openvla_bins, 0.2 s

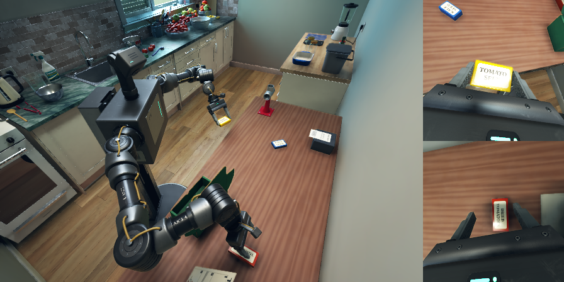R 139 369 711, 47 73 50, -37 67 -64, 83. L 75 -127 1195, 45 89 10, -79 44 -42, 81. Base. Camera 883, -4 -72 -69

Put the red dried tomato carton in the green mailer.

125 137 133 131 135 151 192 128 128 128 128 128 128 183 128 128 128
